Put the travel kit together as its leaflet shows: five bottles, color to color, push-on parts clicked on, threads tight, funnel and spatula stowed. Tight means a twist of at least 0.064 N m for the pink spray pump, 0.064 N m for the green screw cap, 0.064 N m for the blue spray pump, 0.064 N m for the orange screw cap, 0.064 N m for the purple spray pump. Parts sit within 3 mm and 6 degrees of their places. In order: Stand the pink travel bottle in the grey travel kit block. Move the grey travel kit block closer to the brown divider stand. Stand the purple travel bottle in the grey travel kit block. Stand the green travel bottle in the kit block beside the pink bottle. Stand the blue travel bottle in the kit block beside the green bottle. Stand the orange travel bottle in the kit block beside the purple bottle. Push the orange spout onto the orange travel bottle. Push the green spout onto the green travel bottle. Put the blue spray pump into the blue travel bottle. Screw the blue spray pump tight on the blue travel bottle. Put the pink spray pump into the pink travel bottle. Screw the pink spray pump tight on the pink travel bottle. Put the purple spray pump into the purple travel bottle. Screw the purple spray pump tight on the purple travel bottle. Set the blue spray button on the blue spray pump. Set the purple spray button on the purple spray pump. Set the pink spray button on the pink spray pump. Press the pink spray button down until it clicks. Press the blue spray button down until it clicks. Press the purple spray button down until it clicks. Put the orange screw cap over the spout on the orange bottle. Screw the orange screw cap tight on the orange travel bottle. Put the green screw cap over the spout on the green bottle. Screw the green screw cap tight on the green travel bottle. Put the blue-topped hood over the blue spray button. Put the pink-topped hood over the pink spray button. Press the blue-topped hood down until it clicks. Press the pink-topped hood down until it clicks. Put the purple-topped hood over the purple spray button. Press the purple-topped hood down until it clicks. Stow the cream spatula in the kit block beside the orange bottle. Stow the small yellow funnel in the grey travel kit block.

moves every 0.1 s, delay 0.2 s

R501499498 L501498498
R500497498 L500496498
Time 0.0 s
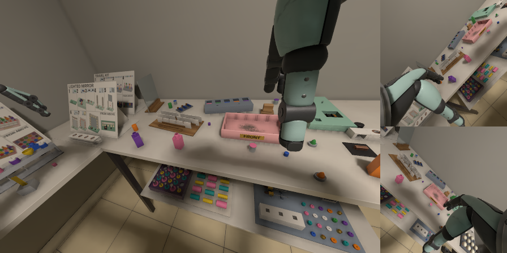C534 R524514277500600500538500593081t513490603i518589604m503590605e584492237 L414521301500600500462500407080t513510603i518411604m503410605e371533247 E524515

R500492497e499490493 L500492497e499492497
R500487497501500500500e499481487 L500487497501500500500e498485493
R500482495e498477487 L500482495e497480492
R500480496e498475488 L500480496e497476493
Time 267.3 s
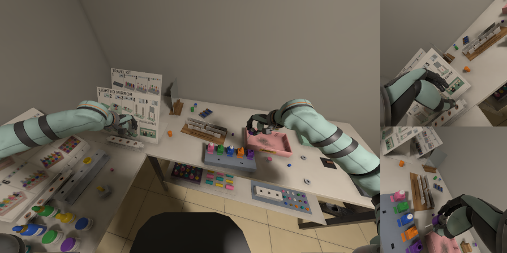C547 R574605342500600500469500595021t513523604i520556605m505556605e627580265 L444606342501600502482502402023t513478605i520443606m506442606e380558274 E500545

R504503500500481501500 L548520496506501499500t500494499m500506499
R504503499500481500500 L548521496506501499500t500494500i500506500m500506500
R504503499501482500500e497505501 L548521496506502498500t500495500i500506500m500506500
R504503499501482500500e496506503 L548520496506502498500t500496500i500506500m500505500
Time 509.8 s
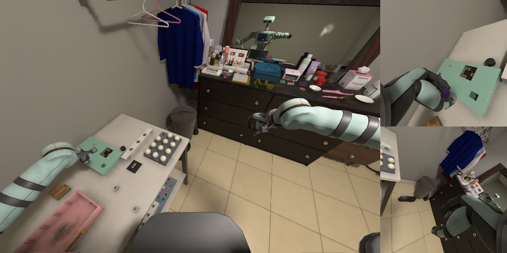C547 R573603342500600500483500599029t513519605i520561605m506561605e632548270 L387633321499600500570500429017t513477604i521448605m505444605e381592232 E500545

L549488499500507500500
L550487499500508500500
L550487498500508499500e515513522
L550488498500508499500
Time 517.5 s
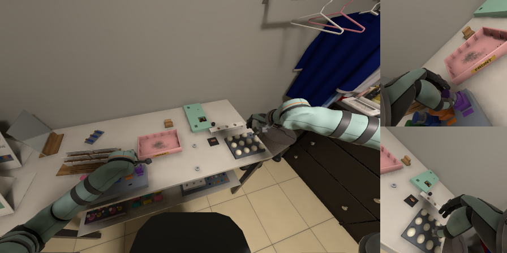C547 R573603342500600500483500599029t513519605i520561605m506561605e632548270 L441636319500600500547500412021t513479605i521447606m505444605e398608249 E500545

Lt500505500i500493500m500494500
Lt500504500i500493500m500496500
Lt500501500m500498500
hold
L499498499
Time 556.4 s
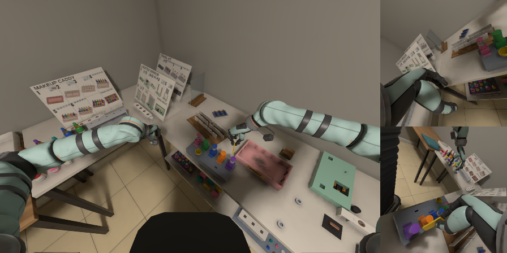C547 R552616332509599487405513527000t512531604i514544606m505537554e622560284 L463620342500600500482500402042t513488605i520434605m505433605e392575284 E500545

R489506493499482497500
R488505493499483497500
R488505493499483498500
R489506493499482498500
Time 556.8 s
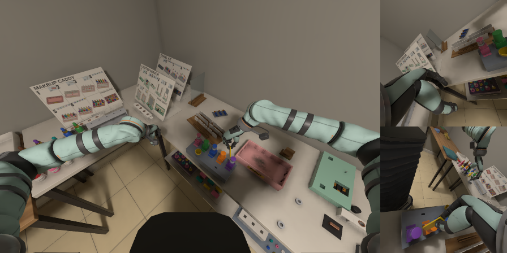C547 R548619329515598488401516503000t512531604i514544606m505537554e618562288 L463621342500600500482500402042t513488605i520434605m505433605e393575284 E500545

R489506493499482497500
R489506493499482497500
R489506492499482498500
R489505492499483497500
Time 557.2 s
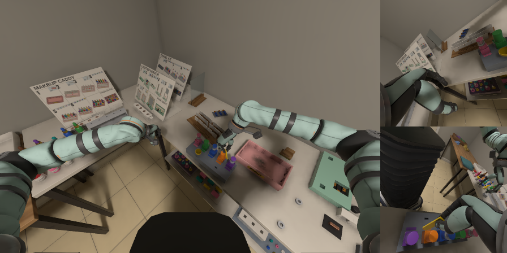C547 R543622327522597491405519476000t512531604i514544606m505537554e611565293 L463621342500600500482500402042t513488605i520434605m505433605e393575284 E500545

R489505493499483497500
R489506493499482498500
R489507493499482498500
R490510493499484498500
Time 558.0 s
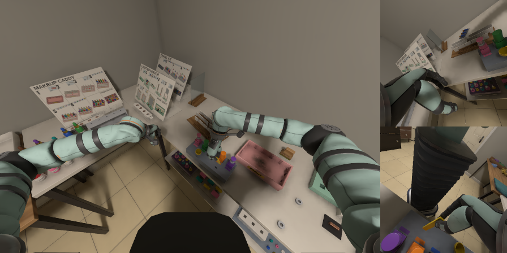C547 R534631322531595502433524430000t513531604i514544606m505537554e594571302 L463621342500600500482500402042t513488605i520434605m505433605e393575284 E500545

hold
hold
hold
R500499499
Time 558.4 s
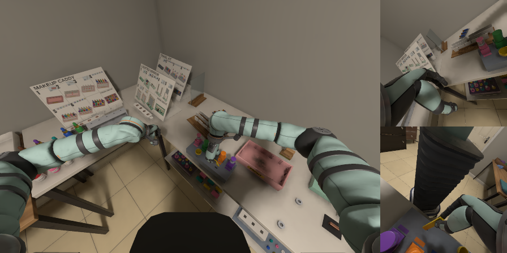C547 R534635321532595503434524429000t513531604i514544606m505537554e594572302 L463621342500600500482500402042t513488605i520434605m505433605e393575284 E500545

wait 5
R502498500 L501499500
hold
R501499499 L501499499
hold
hold
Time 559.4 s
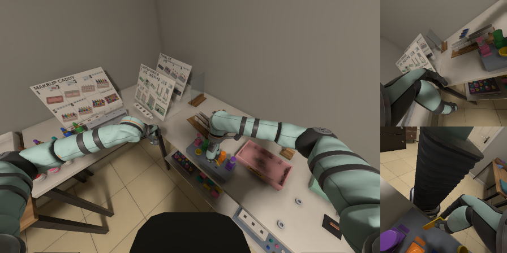C547 R534635322532595503434524429000t513531604i514544606m505537554e594572302 L464621342500600500482500402042t513488605i520434605m505433605e393575284 E500545

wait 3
R499500500499502502500
R499502501498504503500
R499503501497504503500
R499503500498504502500
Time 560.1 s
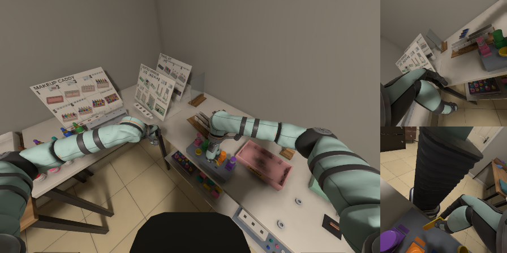C547 R534635322531595502433523430000t513531604i514544606m505537554e594573302 L464621342500600500482500402042t513488605i520434605m505433605e393575284 E500545

R498503499499503501500
R498503499
R498503499
R498503499
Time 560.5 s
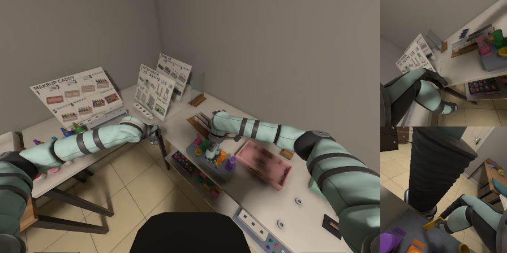C547 R533637322528596497428519433000t513531604i514544606m505537554e594575301 L464621342500600500482500402042t513488605i520434605m505433605e393575284 E500545

R498503499
R499503499
R500502499
R501501499
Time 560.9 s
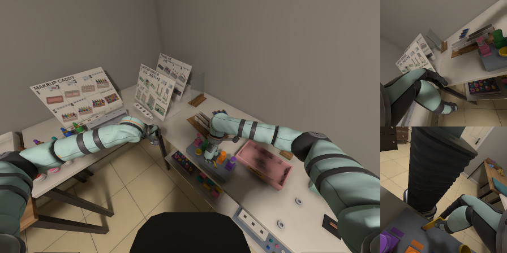C547 R532639322528596497428519433000t513531604i514544606m505537554e592576301 L464621342500600500482500402042t513488605i520434605m505433605e393575284 E500545

hold
hold
hold
hold
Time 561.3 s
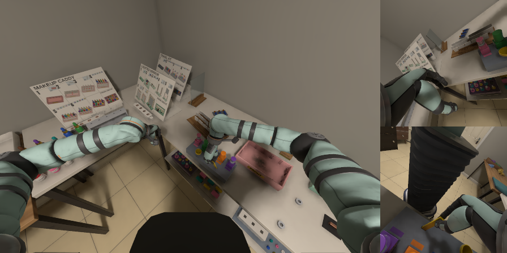C547 R532640322528596497428519433000t513531604i514544606m505537554e592577301 L464621342500600500482500402042t513488605i520434605m505433605e393575284 E500545

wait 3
R500495499
R500491499
R502490498501498500500
R505491498503496500500
R507493498505495500500
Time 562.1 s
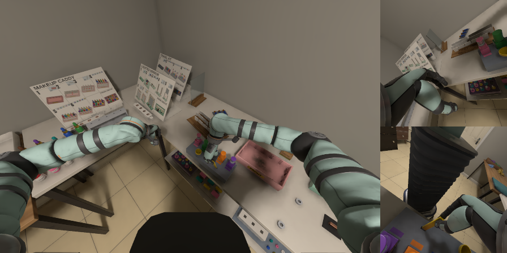C547 R532638322528596497428519433000t513531604i514544606m505537554e593576301 L464621342500600500482500402042t513488605i520434605m505433605e393575284 E500545

R507495498505494500500
hold
hold
R501499499
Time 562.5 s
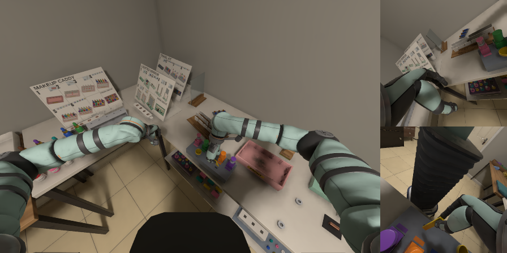C547 R535636322528596505433523429000t513531604i514544606m505537554e596574300 L464621342500600500482500402042t513488605i520434605m505433605e393575284 E500545

hold
hold
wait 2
R500500500499502501500
R499501500498504502500
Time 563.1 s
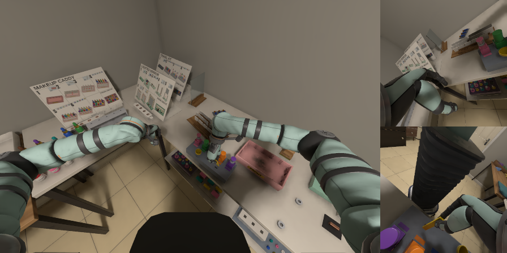C547 R535636322528596505434523429000t513531604i514544606m505537554e596574300 L464621342500600500482500402042t513488605i520434605m505433605e393575284 E500545

R499501500497505503500
R500501500497505503500
R500502500497505503500
R500502500497504503500
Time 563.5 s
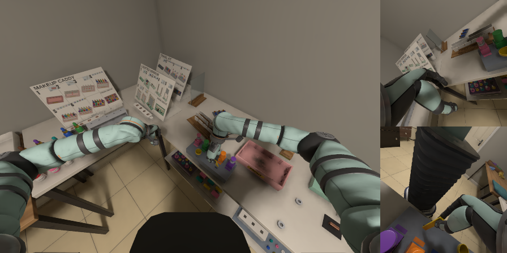C547 R534637322525597500429518432000t513531604i514544606m505537554e596575300 L464621342500600500482500402042t513488605i520434605m505433605e393575284 E500545

R499502499499502502500
R498503499
R498503499
R498503499
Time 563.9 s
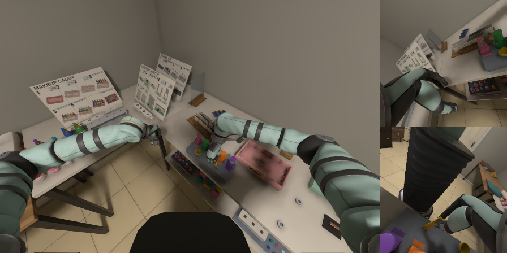C547 R534638322521598496425514435000t513531604i514544606m505537554e596577299 L464621342500600500482500402042t513488605i520434605m505433605e393575284 E500545

R497503498
R498503498
R500502499
R501501499
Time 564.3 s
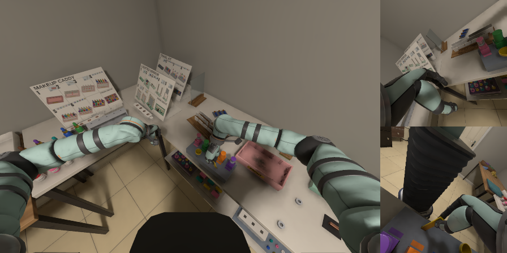C547 R533640322521598496425514435000t513531604i514544606m505537554e595578299 L464621342500600500482500402042t513488605i520434605m505433605e393575284 E500545

hold
R500500499
hold
hold
hold
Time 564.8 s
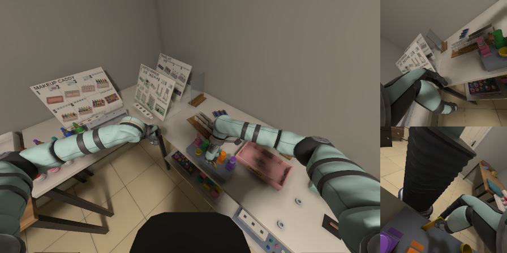C547 R533641322521598496425514435000t513531604i514544606m505537554e595579299 L464621342500600500482500402042t513488605i520434605m505433605e393575284 E500545

hold
R501500499
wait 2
R501495499
R501490499
R502490499502497498500
R504492498504494497500
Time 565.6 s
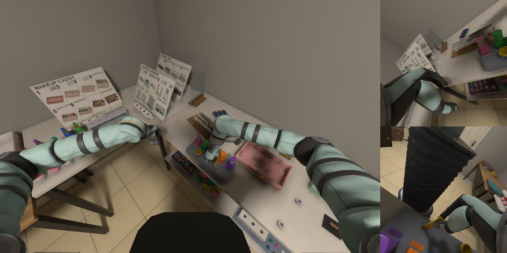C547 R533641322521598496425514435000t513531605i514544606m505537554e595578299 L464621342500600500482500402042t513488605i520434605m505433605e393575284 E500545

R506494497505493496500
R506496498505493496500
R503498499503496497500
hold
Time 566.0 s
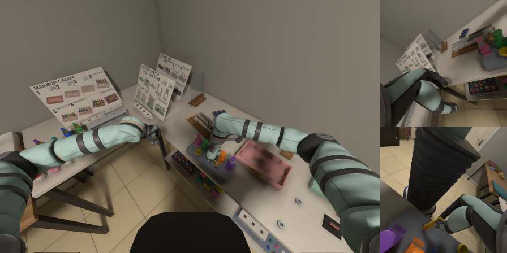C547 R534637322526597503431521431000t513531605i514544606m505537554e596575299 L464621342500600500482500402042t513488605i520434605m505433605e393575284 E500545

hold
R501498499
hold
hold
hold
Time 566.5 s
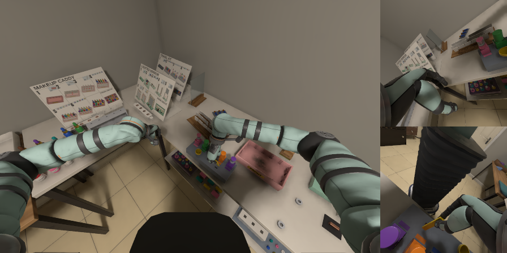C547 R535637322528596507434524429000t513531605i514544606m505537554e596575300 L464621342500600500482500402042t513488605i520434605m505433605e393575284 E500545

R499501499498502501500
R499503499497505502500
R499503500496506502500
R499502499496506501500
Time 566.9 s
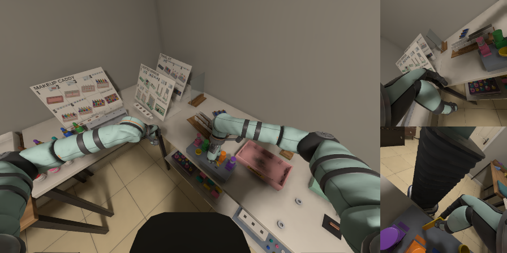C547 R535638322527596504432522430000t513531605i514544606m505537554e596575300 L464621342500600500482500402042t513488605i520434605m505433605e393575284 E500545

R498503499498504501500
R498503499
R499504499
R499505499
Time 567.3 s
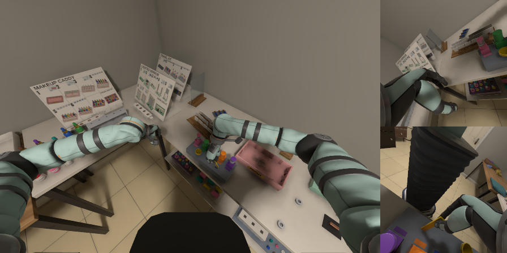C547 R534639322525597498427518434000t513531605i514544606m505537554e595576299 L464621342500600500482500402042t513488605i520434605m505433605e393575284 E500545

R499505499
R499504499
R499503499
R500501498
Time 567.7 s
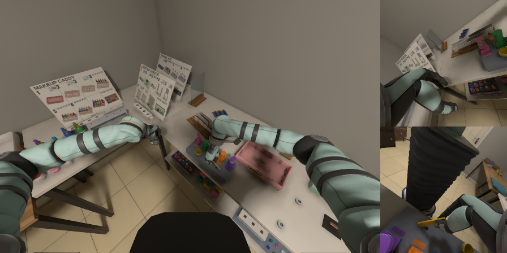C547 R533642322525597498427518434000t513531605i514544606m505537554e594578299 L464621342500600500482500402042t513488605i520434605m505433605e393575284 E500545

R501500498
hold
hold
hold
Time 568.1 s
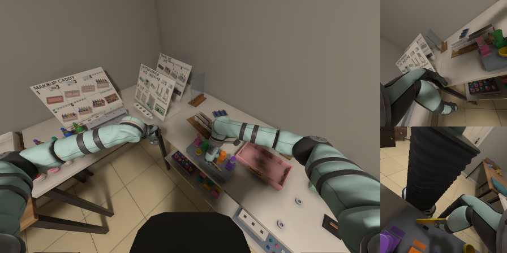C547 R533643322525597498427518434000t513531605i514544606m505537554e594579299 L464621342500600500482500402042t513488605i520434605m505433605e393575284 E500545

hold
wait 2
R500494499
R501489499
R502489498503499504500
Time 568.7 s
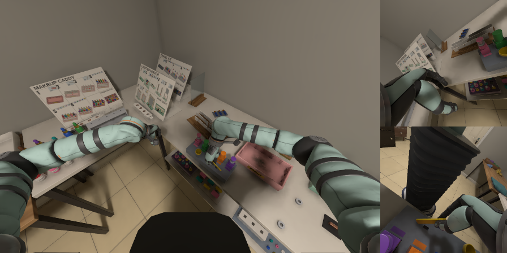C547 R533642322525597498427518434000t513531605i514544606m505537554e594579299 L464621342500600500482500402042t513488605i520434605m505433605e393575284 E500545

R503491497507498508500
R503493497508498510500
R504495498509498510500
R504496498509498511500
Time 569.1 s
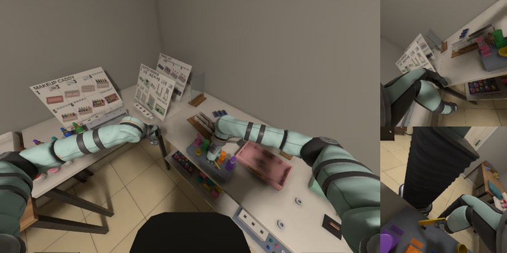C547 R534638322518598505427516434000t513531605i514544606m505537554e599578297 L464621342501600500482500402042t513488605i520434605m505433605e393575284 E500545

R504495497509498511500
R504495497509498511500
R503496498509497510500
R503496498509498509500
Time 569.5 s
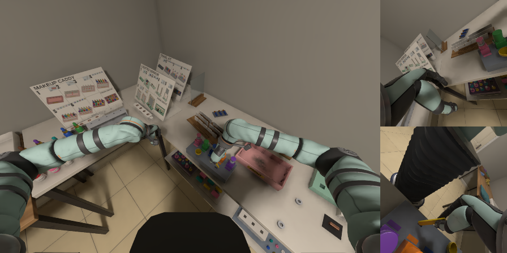C547 R535637321501598519426514434000t513531605i514544606m505537554e607580290 L464621342500600500482500402042t513488605i520434605m505433605e393575284 E500545

R503496498507498509500
R502497498504499505500
hold
hold
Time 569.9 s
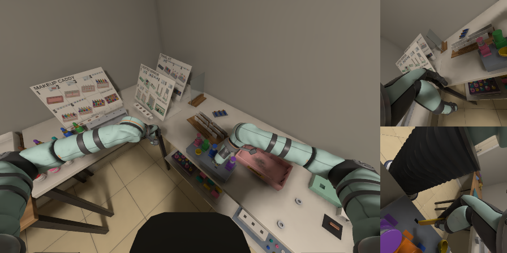C547 R535635321487594530427511433000t513531605i514544606m505537554e613583283 L464621342500600500482500402042t513488605i520434605m505433605e393575284 E500545

hold
hold
hold
hold
R499500500499501498500
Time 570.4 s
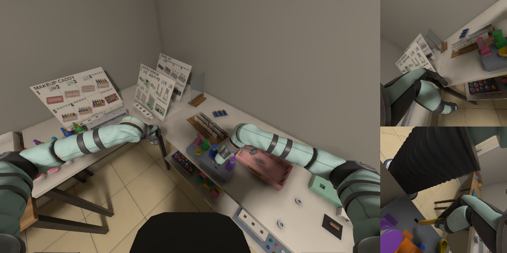C547 R536635321487594531427512433000t513531605i514544606m505537554e614584282 L464621342500600500482500402042t513488605i520434605m505433605e393575284 E500545

R498502500497502495500
R497502500496502494500
R496501500497502494500
R497502500497502494500
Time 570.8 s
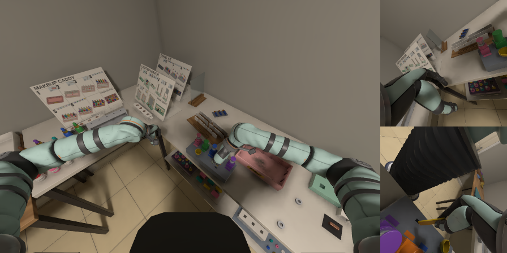C547 R535637322493596527426514434000t513531605i514544606m505537554e611583285 L463621342500600500482500402042t513488605i520434605m505433605e393575284 E500545

R498502499497502495500
R497502499498501497500
R497503499
R498503499
